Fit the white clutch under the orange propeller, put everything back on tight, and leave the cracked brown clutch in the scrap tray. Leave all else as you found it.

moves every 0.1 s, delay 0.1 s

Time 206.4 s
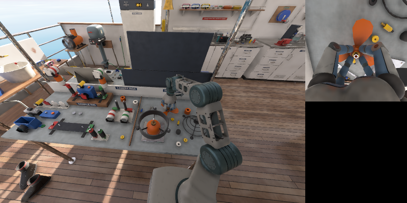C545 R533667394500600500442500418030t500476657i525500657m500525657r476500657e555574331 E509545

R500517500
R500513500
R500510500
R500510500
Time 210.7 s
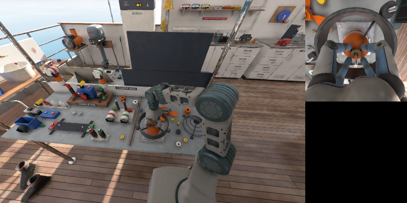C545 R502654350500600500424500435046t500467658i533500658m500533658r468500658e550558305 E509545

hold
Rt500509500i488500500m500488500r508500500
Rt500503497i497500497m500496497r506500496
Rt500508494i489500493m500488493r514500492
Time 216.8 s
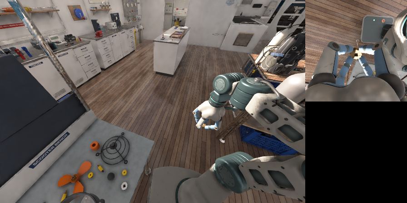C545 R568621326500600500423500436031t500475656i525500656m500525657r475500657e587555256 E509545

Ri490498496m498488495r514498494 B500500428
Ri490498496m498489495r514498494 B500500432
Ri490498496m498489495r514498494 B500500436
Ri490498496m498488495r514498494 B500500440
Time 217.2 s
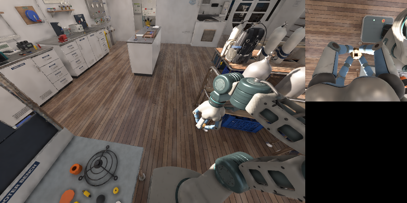C545 R568621326500600500423500436031t500475656i525500656m500525656r475500657e587555256 E509545

Ri490498496m498488495r514498494 B500500444
Ri490498496m498488495r514498494 B500500449
R499499500i490498496m498489495r514498494 B500500454
Ri490498496m498489495r514498494 B500500459
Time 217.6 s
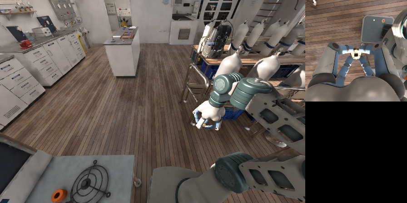C545 R568621326500600500423500436031t500475656i525500656m500525656r475500657e587555256 E509545

Ri490498496m498489495r514498494 B500500465
Ri490498496m498488495r514498494 B500500470
Ri490498496m498488495r514498494 B500500476
Ri490498496m498489495r514498494 B500500481
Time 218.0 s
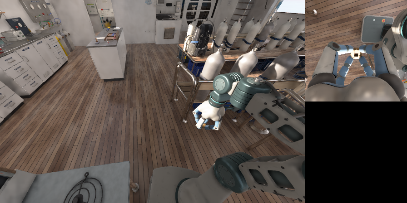C545 R568621326500600500423500436031t500475656i525500656m500525656r475500657e587555257 E509545

Ri490498496m498489495r514498494 B500500487
R499500500500499500500i490498496m498489495r514498494 B500500493
Ri490498496m498489495r514498494
Ri490498496m498489495r514498494
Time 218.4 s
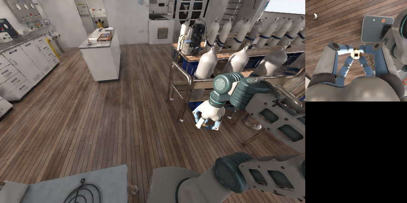C545 R568621326500600500423500436031t500475656i525500656m500525656r475500657e587555257 E509545

Ri490498496m498489495r514498494
Ri490498496m498489495r514498494
Rt500508497i490498496m498489495r514498494
Ri490498496m498489495r514498494
Ri490498496m498489495r514498494
Ri490497496m498489495r514498494
Ri490497496m498489495r514498494
Ri490497496m498489495r514497494
Ri490497496m498489495r514497494
Ri490497496m498489495r514497494 B502500502
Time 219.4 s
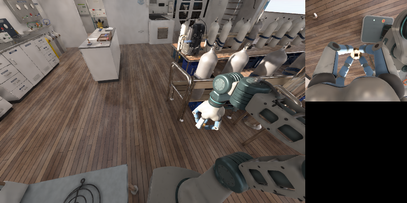C545 R568621326500600500424500435031t500475657i525500656m500525656r475500657e587555257 E509545

Ri490497496m498489495r514497494 B507500506
Ri490497496m498489495r514497494 B512500511
Ri490497496m498489495r514497494 B517500516
Ri490497496m498489495r514497494 B522500521
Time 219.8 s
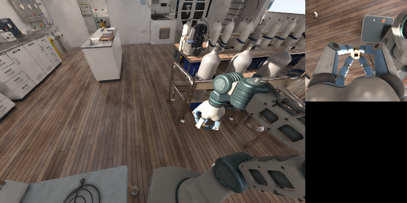C545 R568621326500600500424500435031t500475657i525500656m500525656r475500657e587555255 E509545

Ri490497496m498489495r514497494 B527501525
Ri490497496m498489495r514497494 B531501529
Ri490497496m498489495r514497494 B536501532
Ri490497496m498489495r514497494 B540501536
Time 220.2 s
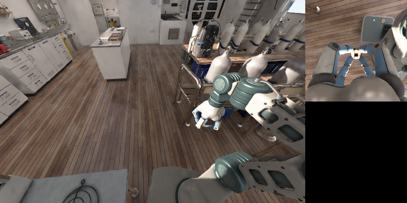C545 R568621326500600500424500435031t500475657i525500656m500525656r475500657e587555254 E509545

Ri490497496m498489495r514497494 B544502541
R499500501i490497496m498489495r514497494 B548502544
Ri490497496m498489495r514497494 B553502546
Ri490497496m498489496r514497494 B556503549
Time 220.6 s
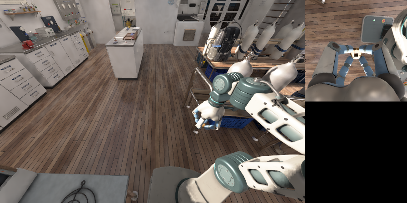C545 R568621326500600500424500435031t500475657i525500656m500525656r475500657e587555253 E509545

Ri490497496m498489496r514497494 B559503554
Ri490497496m498489496r514497494 B562503556
Ri490497496m498489495r515497494 B565504557
Ri490497496m498489495r515497494 B567504560
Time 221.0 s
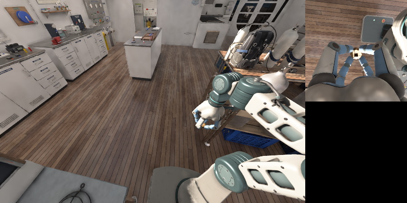C545 R567621326500600500424500435031t500475656i525500656m500525657r475500657e587555252 E509545

R499500500i490497496m498489495r514497494 B568504561
Ri490497496m498489495r514497493 B570504562
Ri490497496m498489495r515497493 B572505565
Ri490497496m498489495r515497493 B573505565
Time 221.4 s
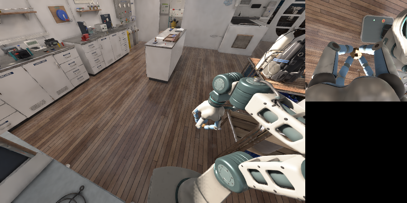C545 R567621326500600500424500435031t500475657i525500656m500525656r475500657e587555252 E509545

Ri490497496m498489495r514497494 B573505565
Ri490497496m498489495r514497494 B573505564
Ri490497496m498489495r514497494 B574505565
Ri490497497m498489496r514497494 B573505564
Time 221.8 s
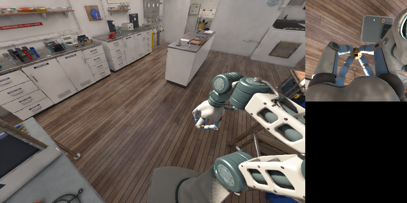C545 R567621326500600500424500435031t500475657i525500656m500525656r475500657e587555252 E509545

Ri490497497m498489496r514497494 B572505564
Ri490497496m498489496r514497494 B571505563
Ri490497496m498489495r514497494 B570505561
Ri490497496m498489495r514497494 B568504559
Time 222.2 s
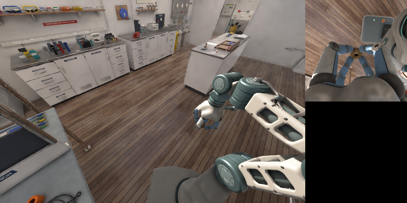C545 R567621326500600500424500435031t500475657i525500657m500525657r475500657e587555252 E509545

Ri490497496m498489495r514497494 B565504557
Ri490497496m498489495r514497494 B563504556
Ri490497496m498489495r514497494 B560504554
Ri490497496m498489495r514497494 B557503549
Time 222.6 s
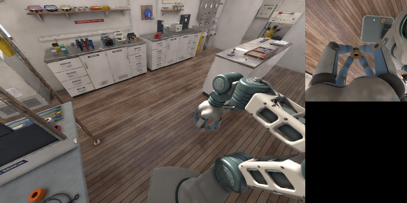C545 R567621326500600500424500435031t500475657i525500657m500525657r475500657e587555252 E509545

Ri490497496m498489496r514497494 B554503545
Ri490497496m498489496r514497494 B551503543
Ri490497495m498489495r514497494 B546502540
Ri490497496m498489495r514497494 B542502534
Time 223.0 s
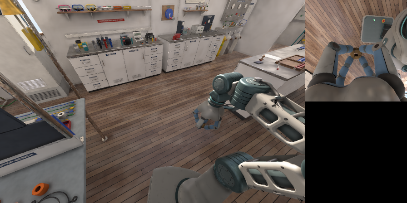C545 R567621326500600499424500435031t500475657i525500657m500525657r475500657e587555253 E509545

Ri490497496m498489495r514497494 B538502530
Ri490497496m498489495r514497494 B534501527
R500500500i490497496m498489495r514497494 B529501521
Ri490497496m498489495r514497494 B524501518
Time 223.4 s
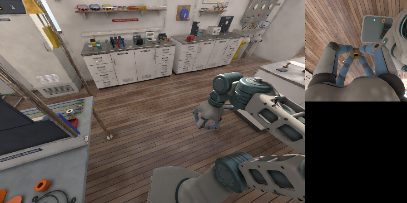C545 R567621326500600499424500435031t500475657i525500657m500525657r475500657e587555254 E509545

R501500499i490497496m498489495r514497494 B519501514
Ri490497496m498489495r514497494 B514500509
Ri490497496m498489495r514497494 B509500506
Ri490497496m498489496r514497494 B505500504
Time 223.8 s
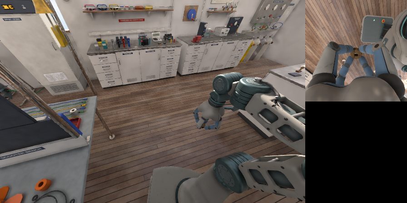C545 R568621326500600499424500435031t500475657i525500657m500525657r475500657e587555256 E509545

Ri490497496m498489496r514497494
Ri490497496m498489495r514497494
Ri490497496m498489495r514497494
Ri490497496m498489495r514497494
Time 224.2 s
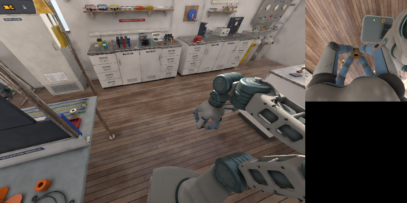C545 R568621326500600500424500435031t500475657i525500657m500525657r475500657e587555257 E509545

Ri490497496m498489495r514497494
Ri490497496m498489495r514497494
Ri490497496m498489495r514497494
Ri490497496m498489496r514497494
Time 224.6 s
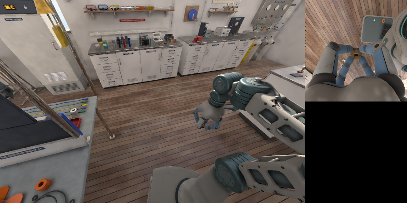C545 R568621326500600500424500435031t500475657i525500657m500525657r475500657e587555257 E509545

Ri490497496m498489496r514497494
Ri490497496m498489495r514497494
Ri490497496m498489495r514497494
Ri490497496m498489495r514497494 B504500504
Ri490497496m498489495r514497494 B510500509
Ri490496496m498489495r514497494 B517500515
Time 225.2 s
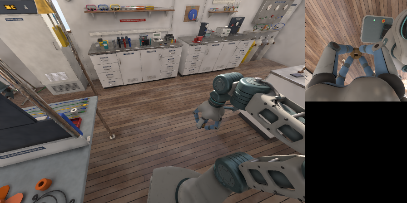C545 R568621326500600500424500435031t500475657i525500657m500525657r475500657e587555257 E509545

Ri490496496m498489495r514497494 B522500518
Ri490496495m498489495r514497493 B528500523
Ri490496496m498489496r514496494 B534501528
Ri490496496m498489496r514496494 B539501535
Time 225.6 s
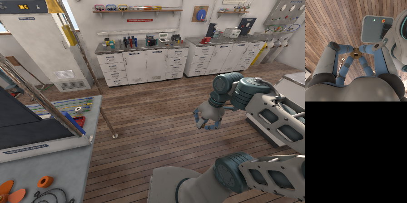C545 R568621326500600500424500435031t500475657i525500657m500525657r475500657e587555257 E509545

Ri490496496m498489495r514496494 B544501539
R499500500i490496496m498489495r514496494 B549502544
Ri490496496m498489495r514496494 B553502550
Ri490496496m498489495r514496494 B557503553
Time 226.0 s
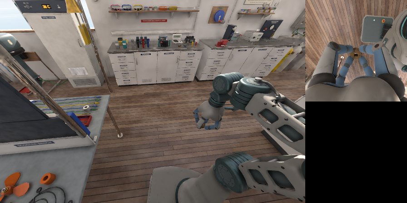C545 R568621326500600500424500435031t500475657i525500657m500525657r475500657e587555257 E509545

Ri490496496m498489495r514496494 B561503556
Ri490496496m498489495r514496494 B564503559
Ri490496496m498489495r514496494 B567504561
Ri490496496m498489496r514496494 B569504565
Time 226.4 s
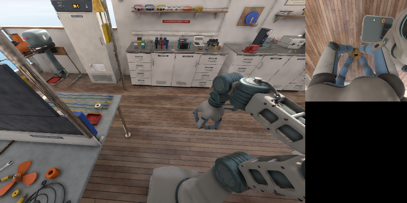C545 R567621326500600500424500435031t500475657i525500657m500525657r475500657e587555257 E509545

Ri490496496m498489496r514496494 B570504565
Ri490496496m498489496r514496494 B571505565
Ri490496496m498489495r514496494 B572505567
R499500501i490496496m498489495r514496494 B572505566
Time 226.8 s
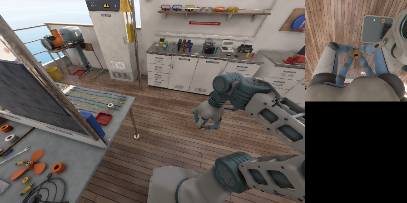C545 R567621326500600500424500435031t500475657i525500657m500525657r475500657e587555257 E509545

Ri490496496m498489495r514496494 B572505565
Ri490496496m498489495r514496494 B571505565
Ri490496496m498489495r514496494 B569505563
Ri490496496m498489495r514496494 B567504560
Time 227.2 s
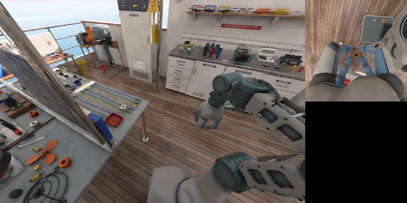C545 R567621326500600500424500435031t500475657i525500657m500525657r475500657e587555257 E509545

Ri490496496m498489495r514496494 B565504557
Ri490496496m498489495r514496494 B562504555
Ri490496496m498489495r514496494 B558503553
Ri490496496m498489496r514496494 B554503547
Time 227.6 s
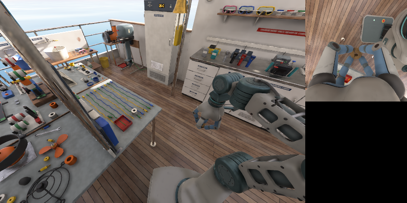C545 R567621326500600499424500435031t500475657i525500657m500525657r475500657e587555257 E509545

Ri490496496m498489496r514496494 B550503543
Ri490496496m498489496r514496494 B545502539
Ri490496496m498489495r514496494 B540502533
Ri490496496m498489495r514496494 B534501529
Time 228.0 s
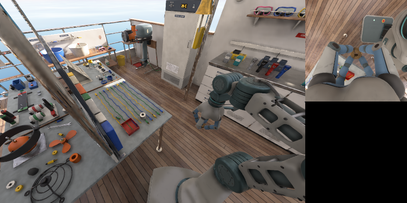C545 R567621326500600499424500435031t500475657i525500657m500525657r475500657e587555256 E509545

Ri490496496m498489495r514496494 B529501524
Ri490496496m498489495r514496494 B524501518
R501500499i490496496m498489495r514496494 B518501513
Ri490496496m498489495r514496494 B511501507
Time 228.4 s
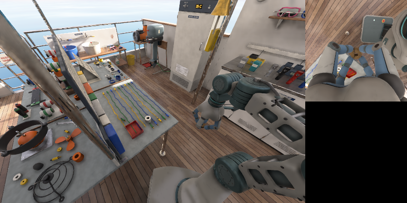C545 R567621326500600499424500435031t500475657i525500657m500525657r475500657e587555257 E509545

Ri490496496m498489495r514496494 B505500503
R500499499i490496496m498489495r514496494
Ri490496496m498489496r514496494
Ri490496496m498490496r514496494
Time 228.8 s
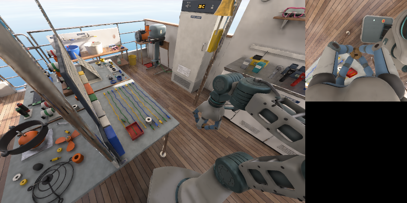C545 R568621326500600499424500435031t500475657i525500657m500525657r475500657e587555257 E509545

Ri490496496m498489496r514496494
Ri490496496m498489495r514496494
Ri490496496m498489495r514496494
Ri490496496m497489495r514496494
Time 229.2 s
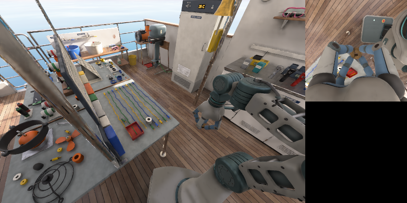C545 R568621326500600500424500435031t500475657i525500657m500525657r475500657e587555257 E509545

Ri490496495m497489495r514496494
Ri490496495m497489495r514496494
Ri490496496m497490495r514496494
R498500500500499500500i490496496m497490495r515496494
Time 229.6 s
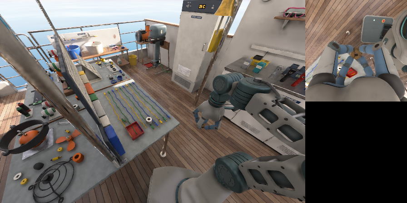C545 R568621326500600500424500435031t500475657i525500656m500525656r475500657e587555257 E509545

R491501502500495500500i490496496m497490496r515496494
R481502503500491500500i490496496m497489496r515496494
R469504506500489500500i490496496m497489496r515496494
R457505508500489500500i490496496m497489496r515496494
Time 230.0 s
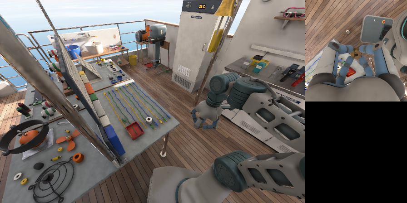C545 R564621327500600500428500430031t500475657i525500656m500526656r475500657e587555259 E509545

R444506510500490500500i490496496m497489495r515496493
R437507512500490500500i489496496m497489495r515496493
R434508512500490501500i489496496m497489495r515496493
R433508512501491501500t500510496i487496494m497487494r517496492
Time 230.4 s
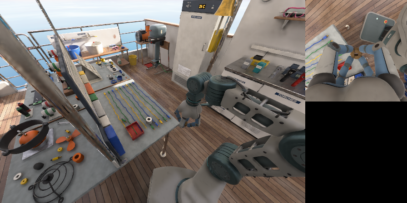C545 R542624330501600500440500420031t500475657i525500656m500525656r475500657e583554272 E509545

R434507511501492501500t500511496i485496493m497485493r519496491
R434507512500492501500t500512495i484496492m497483492r520496490
R434508512500492501500i484496493m497483492r520496490
R434509512500491501500i484496493m497483492r520496490
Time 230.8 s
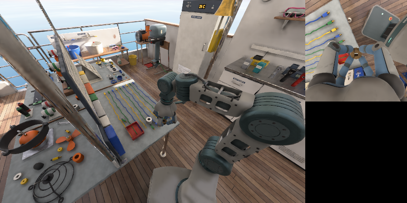C545 R514627335501600500451500413031t500476657i525500656m500525656r475500657e568553289 E509545

R434509512500491501500i484495493m497483492r520496490
R434510513501491501500i484495493m497483492r520496490
R434512513501491501500i484495493m497484492r520496490
R435515512501490501500i484495493m497484492r520496490
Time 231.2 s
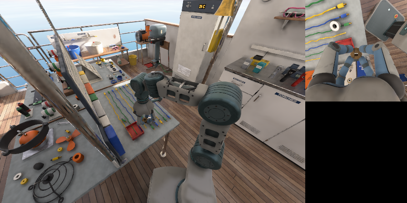C545 R485631340500600500462500407030t500476657i525500656m500525656r475500657e545555301 E509545

R439520512500488501500i484495493m497484492r520496490
R447527511500488500500t500511495i484495493m497484492r520495490e451522519
R465536508501489501500i485495493m497484492r520495490e467520513
R484544504501492501500i485495493m497484492r519495490
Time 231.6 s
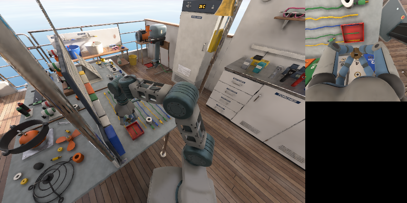C545 R460640344501600499478499402030t500476657i525500656m500525656r475500657e522563310 E509545

R497548502501496501500i485495493m497484492r520495490
R500547502i484495493m497484493r519495491
R501536501i484495493m497484493r519495491
R502521501i485495493m497484493r519495491
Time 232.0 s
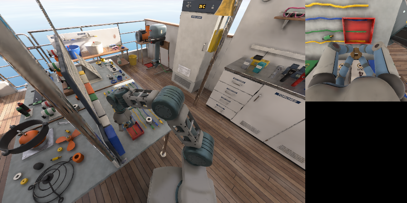C545 R455659345501600500486500401030t500476657i525500656m500525656r475500657e514569313 E509545

R502509501i485495493m497484493r519495491
Rt500508497i489496495m497488495r516496493
Rt500507497i491496496m497490496r514496494
Rt500508497i491496496m497490496r515496493
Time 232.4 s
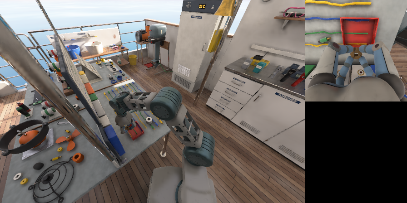C545 R455665345500600500486500401031t500476657i525500656m500525656r475500657e513570314 E509545

R500496500i490496496m497490496r515496493
R500487500i490496496m497490496r515496493
R500475500i490496496m497490496r515496493
R500462500i490496496m497490496r515496493
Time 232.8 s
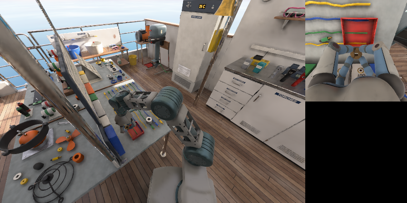C545 R455661345500600500486500401031t500475657i525500656m500526656r475500657e514569314 E509545

R501458500i490496496m497489496r516496493
R503466501t500510496i488495495m497487494r517496492
R506480503t500511495i485495493m497485493r519495490
R514500508t500512495i484495493m497483492r520495490
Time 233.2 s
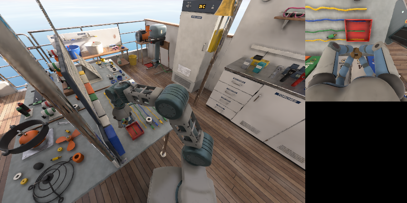C545 R456646345500600500486500401031t500476657i525500656m500525656r475500657e518565312 E509545

R522519512499501500500i484495493m497484493r520495490
R527537514i484495493m497484492r520495490
R526548513500501500500t500509496i487495494m497486494r517495492
R519554509t500511496i485495494m497484493r519495491
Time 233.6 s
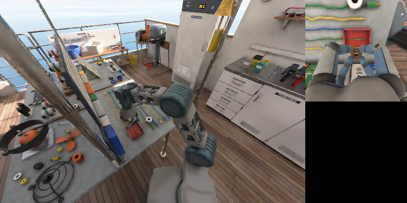C545 R465656350500600499485499401030t500476657i525500656m500525656r476500657e522565314 E509545

R512552505t500511495i484495493m497484493r520495490e496517510
R505542503i484495493m497484493r520495490
R502531501i484495493m497484493r519495491
R500521500i484495493m497484493r519495491
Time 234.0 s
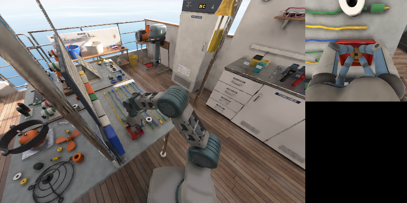C545 R469676352500600500484500401030t500476656i525500656m500525656r476500657e520572318 E509545

R500515500t500509496i487495494m497486494r517495492
R500507500t500506498i491495496m497490496r514496494
Ri491495496m497490496r515496493
R500500500t500508497i490495496m497490496r515496493
